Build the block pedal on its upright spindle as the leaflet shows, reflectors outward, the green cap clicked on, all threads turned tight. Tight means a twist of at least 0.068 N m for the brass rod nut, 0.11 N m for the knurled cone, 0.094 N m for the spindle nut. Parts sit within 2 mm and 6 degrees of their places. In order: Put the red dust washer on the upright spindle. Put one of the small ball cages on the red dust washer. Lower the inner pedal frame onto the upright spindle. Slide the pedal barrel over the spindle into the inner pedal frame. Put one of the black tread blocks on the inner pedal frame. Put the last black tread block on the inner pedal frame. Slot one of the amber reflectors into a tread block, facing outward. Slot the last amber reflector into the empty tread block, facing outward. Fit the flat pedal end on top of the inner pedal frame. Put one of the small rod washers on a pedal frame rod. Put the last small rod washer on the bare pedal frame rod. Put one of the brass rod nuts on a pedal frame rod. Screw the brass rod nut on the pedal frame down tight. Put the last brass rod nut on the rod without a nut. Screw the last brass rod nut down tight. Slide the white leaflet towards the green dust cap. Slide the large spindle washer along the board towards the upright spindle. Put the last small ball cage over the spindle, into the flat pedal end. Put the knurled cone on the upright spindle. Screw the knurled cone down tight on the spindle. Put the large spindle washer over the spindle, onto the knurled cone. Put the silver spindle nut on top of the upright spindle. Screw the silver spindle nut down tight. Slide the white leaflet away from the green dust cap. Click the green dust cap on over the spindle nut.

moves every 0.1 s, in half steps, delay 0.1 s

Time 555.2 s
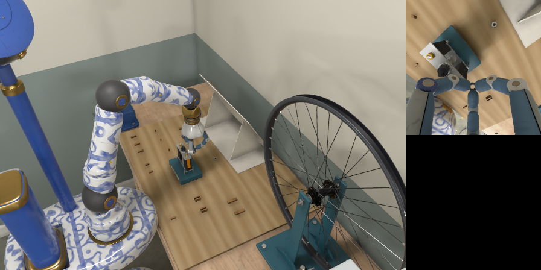C542 R475747507501600500578499437010t500486633i510506633m488506633e426646454

R450486519499484502500
R466490514501490503500
R483496507501496503500
R495498502
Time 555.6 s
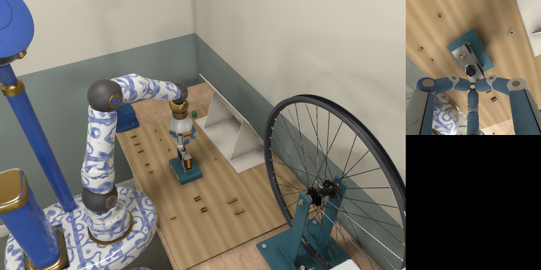C542 R467744510500600500582500443010t500486633i510506633m488506633e423644453

hold
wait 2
R501504503
R500508504
R501510507
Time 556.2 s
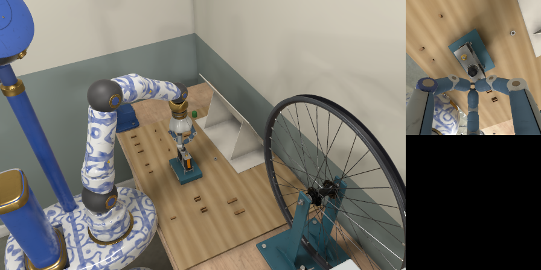C542 R466745511500600500582500443010t500486633i510506633m488506633e423645453

R501508507
R501508507
R499508506
R500508504
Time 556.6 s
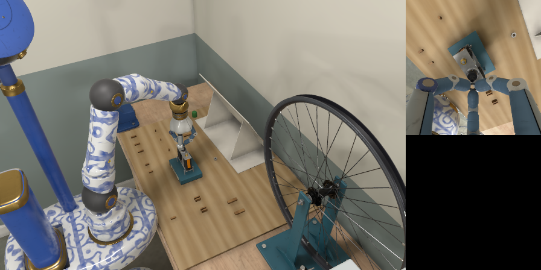C542 R467747512500600500582500443010t500486633i510506633m488506633e424645455

R499508502t500503497i496497497m505498497
R500506500
R500504500
R500504500
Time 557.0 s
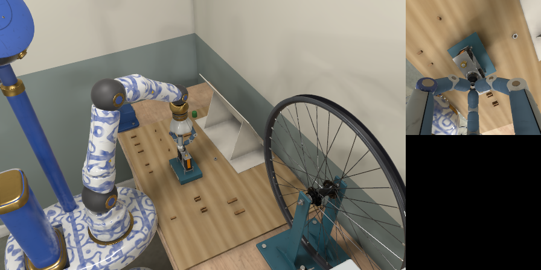C542 R466748513500600500582500443010t500486632i510506633m488506633e424646456

R500504500
R500504500
R500504500
R500504500
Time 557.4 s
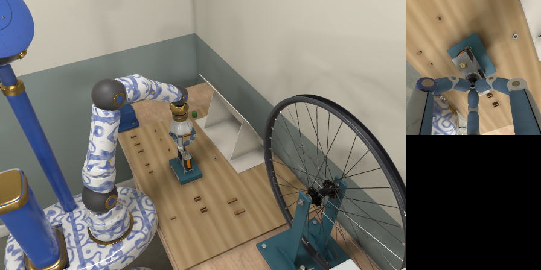C542 R467749513500600500582500443010t500486632i510505633m488506633e425646456

R501504498
R501508498
R500510500
R500512500
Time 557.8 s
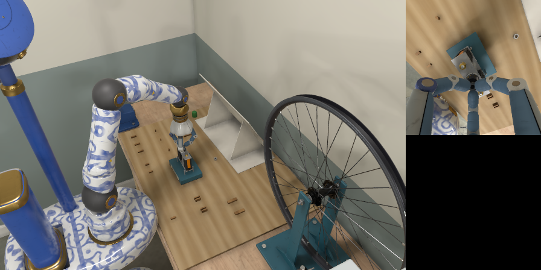C542 R467751513500600500582500443010t500486632i510505633m488506633e425646457

R498512499
R498510499
hold
R500500500
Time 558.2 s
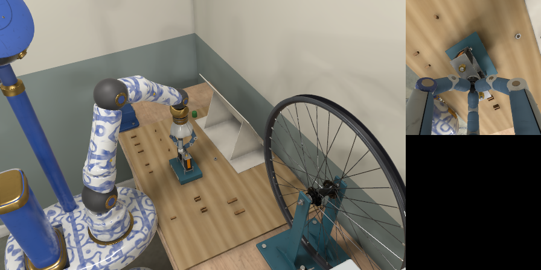C542 R466753512500600500582500443010t500486632i510505632m489506632e425647457

hold
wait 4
Rt500502499i497499499m503499498
Rt500501500i499500500m501500500
Rt500499500i501500500m499500500
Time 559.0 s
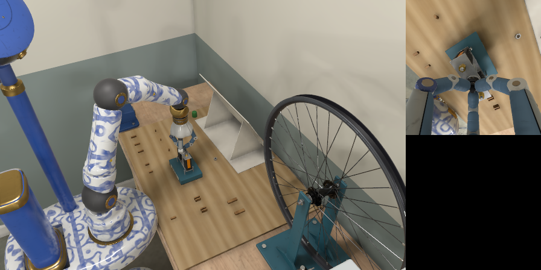C542 R466753512500600500582500443010t500486632i510505633m489506633e425647457

Rt500498500i502501500m498501500
Rt500497500i503501500
Rt500497500i503502500m497502500
Rt500496500i507504500m495503500
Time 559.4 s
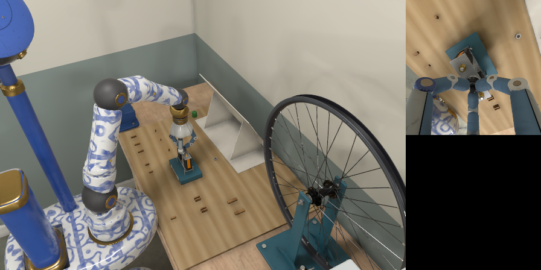C542 R466753513500600500582500443014t500484632i512506632m487507632e425647457

Ri506504500
Ri504503500
hold
hold
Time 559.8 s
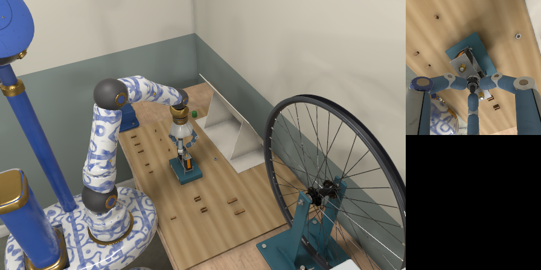C542 R466753513500600500582500443024t500480632i518510632m483510632e425647457

hold
R502492501500496500500
R504472502500490500500
R516466508500476500500
R547484522500456500500
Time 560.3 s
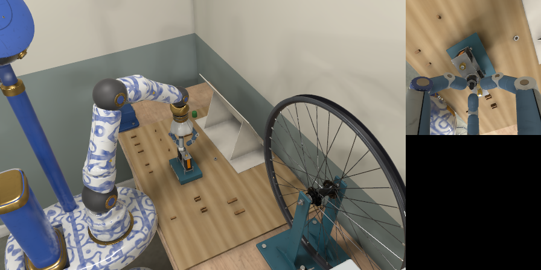C542 R467749513500600500585500448024t500480632i518510632m483510632e425646456

R575510537500440500500
R588532544500430500500
R586542543500428500500
R586548543500428500500
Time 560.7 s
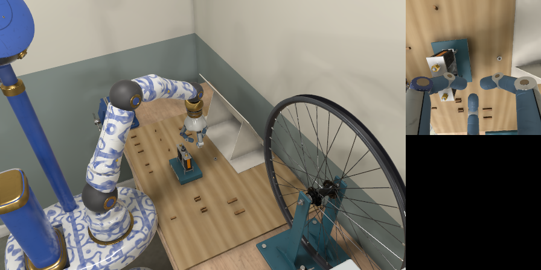C542 R482752521499600499599500490024t500480632i518510632m483510632e434652463

R581556540503428499500
R566572534503428499500
R544582523503432499500
R521582511501440498500
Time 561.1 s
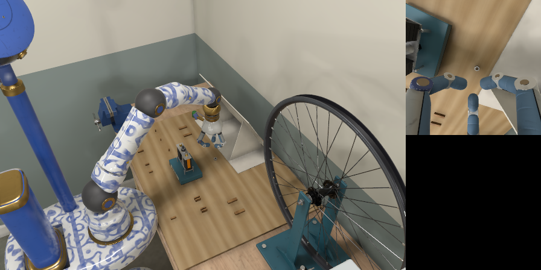C542 R498767529499600499589501546024t500480632i518510632m483510632e452669473

R507570504501454498500
R498552499503470499500
R498534499503486499500
R498516499
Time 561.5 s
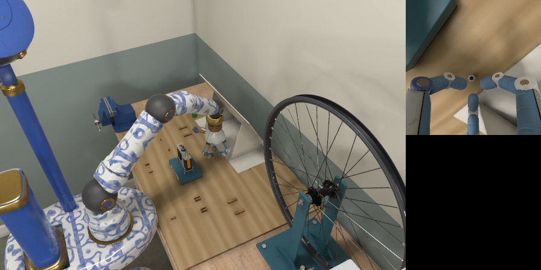C542 R499779529500600500575500566024t500480632i518510632m483510632e457674474

R500504500500500500500
hold
hold
R498502499
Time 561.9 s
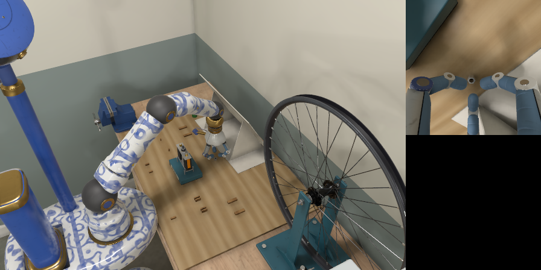C542 R499779529500600500575500566024t500480632i518510632m483510632e457674474

R499506497
R499510497
R500510496
R499510497
